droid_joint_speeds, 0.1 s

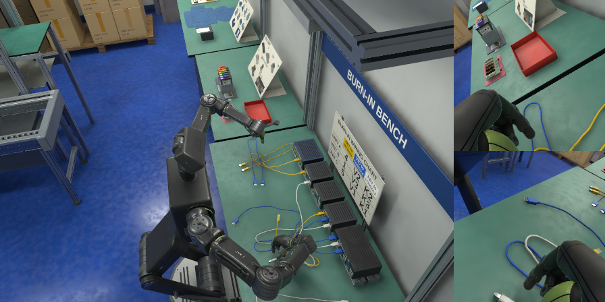R joints 93 56 -117 100 -48 69 105, 341 -221 47, -28 -8 -95, -29 96 0, 11, tips 15 28 124, 16 66 125, 7 44 74, -10 40 66, -21 39 59. L joints 113 66 -115 118 -115 106 -40, 430 401 172, 17 1 -99, 0 -100 -1, 11, tips 15 -28 125, 15 -66 125, 6 -43 74, -10 -40 66, -21 -39 60. Torso joints 387. Base. Camera 103 -976 1498, 7 71 -70, 98 -17 -8

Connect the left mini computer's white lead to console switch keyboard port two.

[-0.33, -0.38, -0.08, -0.75, 0.52, 0.51, 0.25, 0.90, 0.001, 0.009, -0.001, 0.000, 0.000, 0.000, 0.000, 0.000, 0.000, 0.000, 0.000, 0.000, 0.000, 0.000, 0.000, 0.00, 0.01, 0.00, 0.01, 0.00, 0.00, 0.00, 0.88, 0.000, 0.000, 0.000, 0.000, 0.000, 0.000, 0.000, 0.000, 0.000, 0.000, 0.000, 0.000, 0.000, 0.000, 0.000, 0.000, 0.000, 0.000, 0.00]
